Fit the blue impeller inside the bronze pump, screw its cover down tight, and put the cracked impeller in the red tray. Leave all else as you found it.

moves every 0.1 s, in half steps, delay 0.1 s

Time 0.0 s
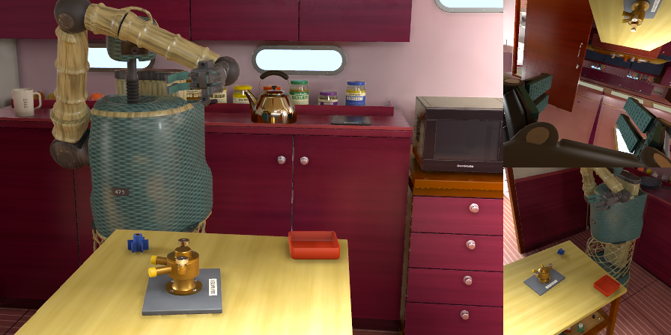C514 R460550681461507408592496461112e369504747

hold
B502500504
B507500515
B513500529
R503502498 B519501543
B525501555
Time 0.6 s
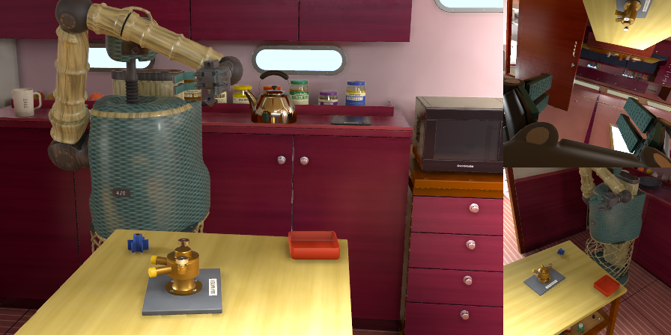C514 R467550680467507406594496467112e372504743

B529502563
B532502570
R503500501 B534502573
R503500501 B534502572
B533502570
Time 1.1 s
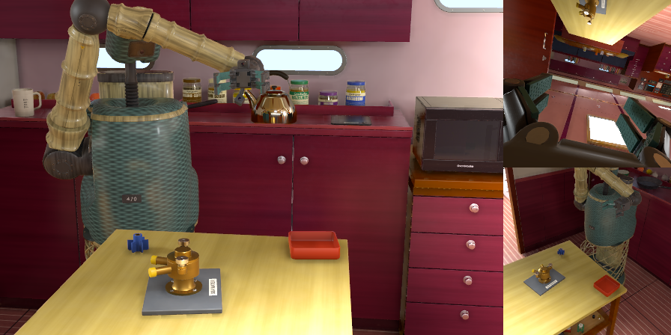C514 R497550684491507401600496491112e388504722

B529502564
B525502555
B520501542
R497500499 B514501527
B507500514
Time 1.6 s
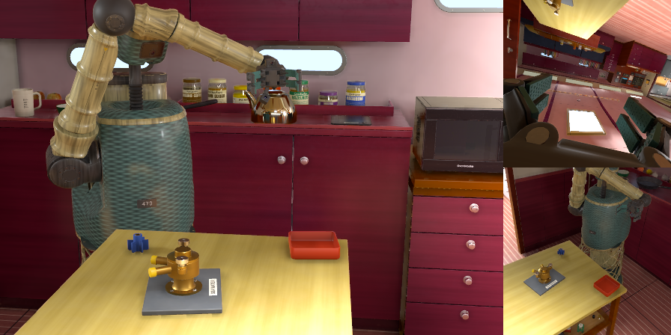C514 R519550692511507401599496510112e407504706

R497498499
hold
hold
hold
hold
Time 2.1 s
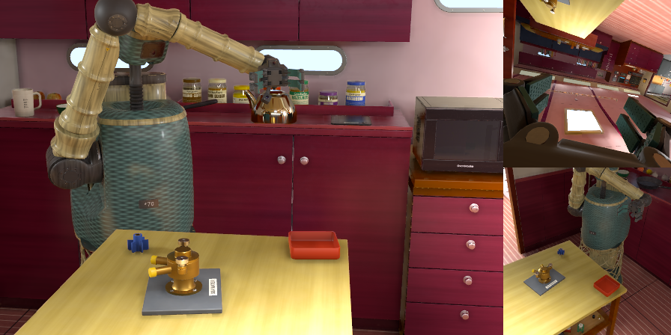C514 R521550693513507401599496513112e409504704

hold
R499500498
R497500492502500499500
R494500480505502497500e488498489
R488502467510504493500e482498483
R483504456514504493500e473498477
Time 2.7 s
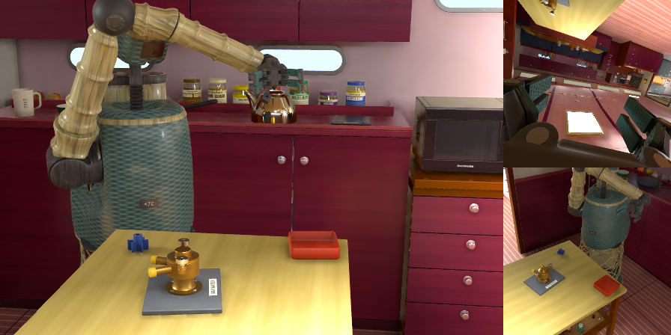C514 R520550690512509401599494512112e408504703

R480504444516504492500e466498470
R472506432518506488500e458498463
R467510426523508484500e452500457
R462514417527508482500e446502452
R457518411528510481500e440504449
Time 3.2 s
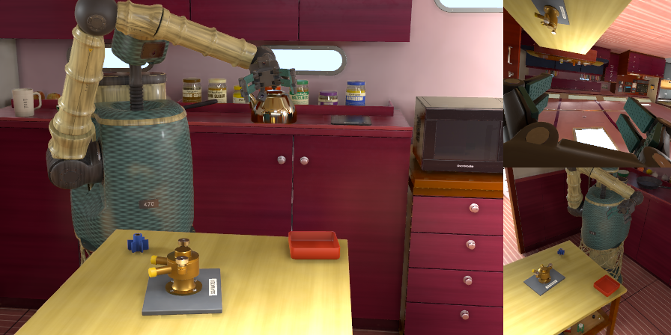C514 R514552675509523403598483505112e398504694

R454522406532512479500e436506447
R448526405532514476500e430510446
R443532403534514475500e426512443
R441538405536516474500e424518443
R441540407536518471500e422520444
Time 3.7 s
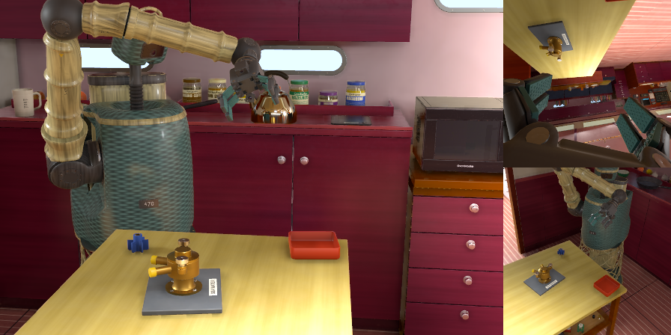C514 R501559650506548413592464487112e381506680

R439544411535520470500e421524447
R436546415535520470500e421528449
R438548421536520471500e420530452
R440548427533522471500e422532456
R443548432532522472500e426534461
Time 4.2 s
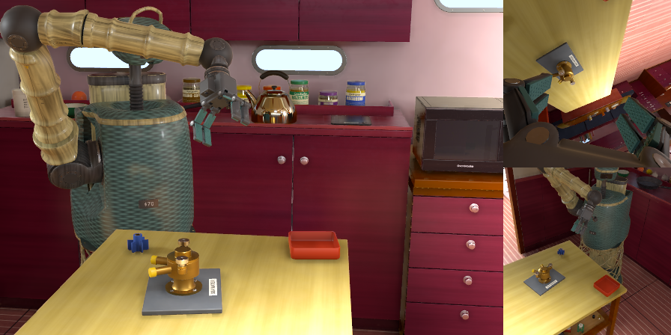C514 R484571626509573432575450457112e359513666

R446548440530520473500e431534464
R450544447528520474500e436532468
R453542454528520477500e441532472
R457538461524518479500e447530478
R465534466519516482500e455528482
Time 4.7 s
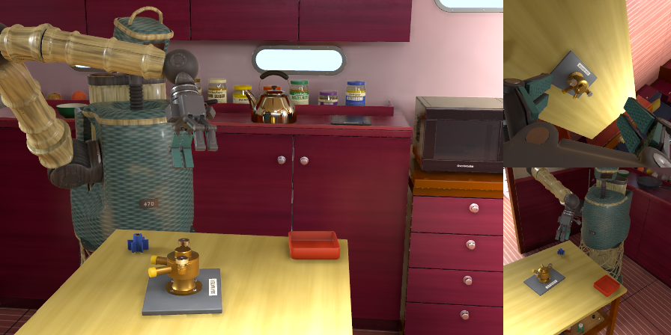C514 R469584609518587453549451428112e341521657

R470528472516514484500e462524487
R477522479513512487500e469518489
R483514485509508492500
R489510491507506496500
hold
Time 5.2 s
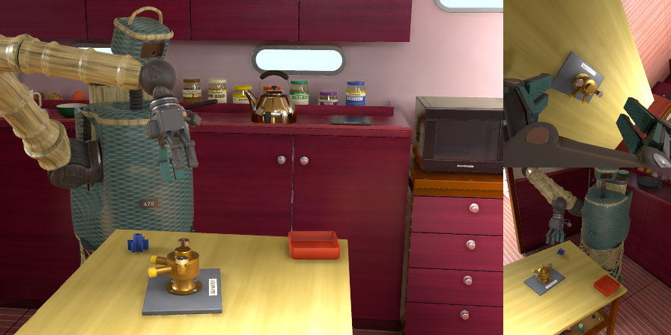C514 R462590603524589462534456417112e331527653

hold
hold
hold
R500502500500500500460
R501508494506504501460
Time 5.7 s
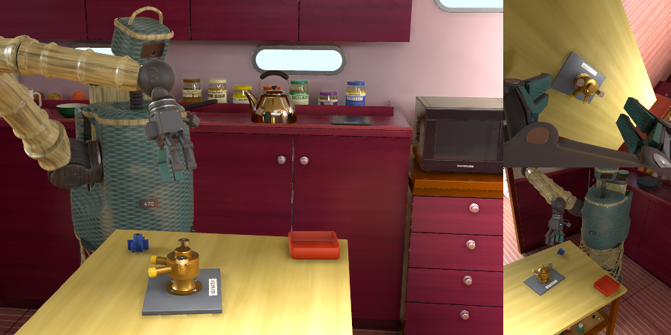C514 R461591602524590463533456417112e331528653

R504518488514512503460
R508536476526524507460
R511550466538536511462
R512558463544546516500
R510560465544548519500
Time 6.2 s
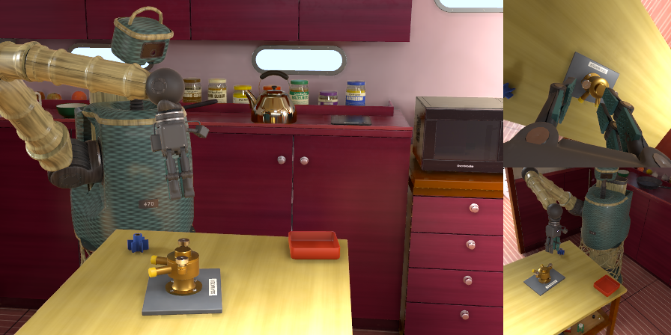C514 R463599597512597480516479404038e340531648

R508556473532536515500
R506552477518520509500
R503542486508508504500
R503530493
R502514499
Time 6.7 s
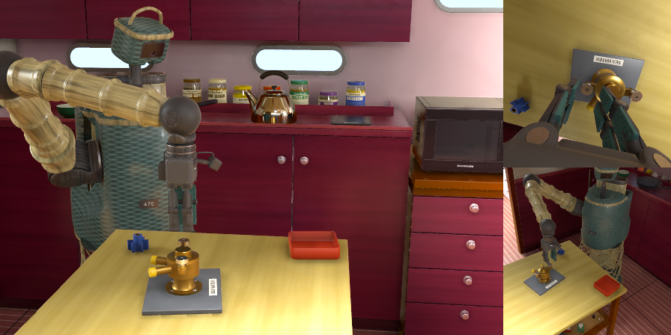C514 R465613590500600500494500400038e355538639

hold
hold
hold
hold
R501508502500502500490
R499518503500506500500
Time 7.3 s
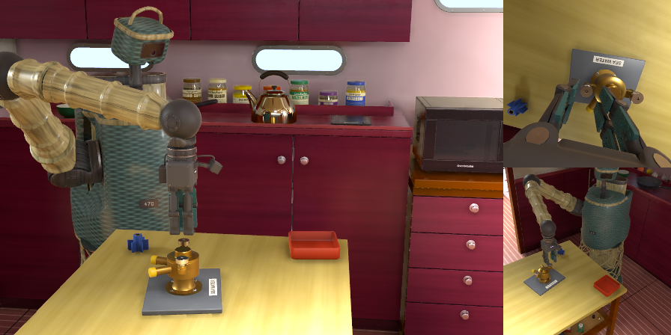C514 R465614590500600500494500400037e355539639

R499528503500508500500
R501530502500506500500
R501526502
R500518500
R500508500
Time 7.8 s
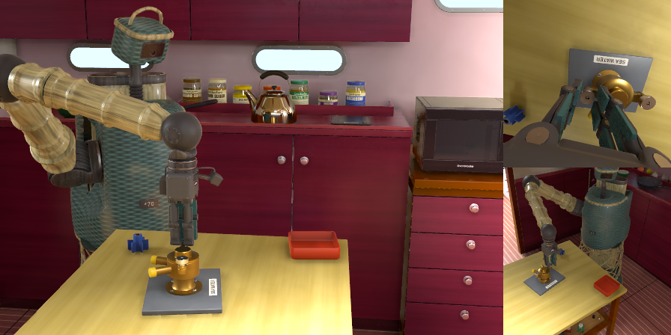C514 R465621591500600500489500401028e356540638

hold
R500500500500500500487
hold
R500498500
hold
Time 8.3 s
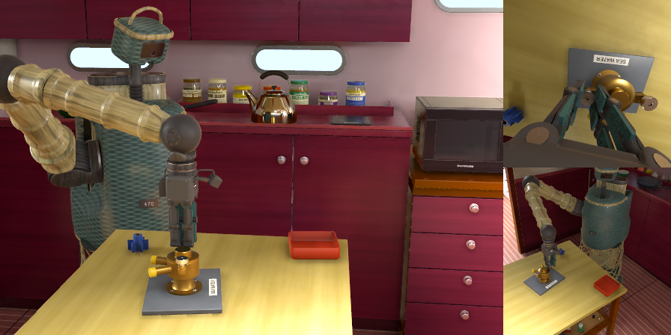C514 R464622591500600500489500401021e356541638

hold
R501498502499500498493
R501498502499500498504
hold
hold
hold
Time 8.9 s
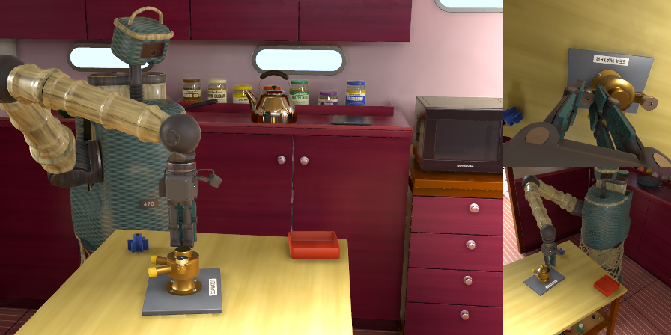C514 R464622591500600500489500401021e356541638

hold
R503498501500470500492
R503498501500436500500
R501498502500412500500e483538475
R501498502500398500500
R501498502500392500500
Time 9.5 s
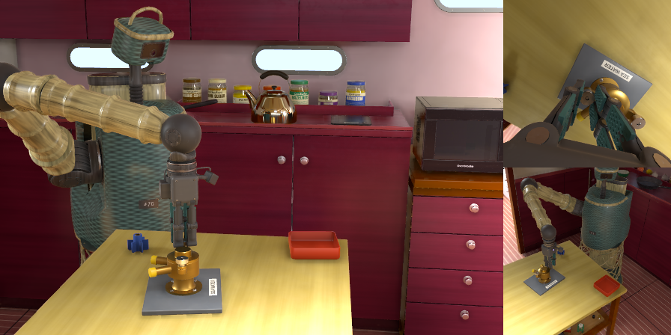C514 R465622591500600500538500407021e354545635

R503500501500392500500
R503500501500390500500
R503500501500390500500
R501500502500390500500
R501500502500390500500e490542478
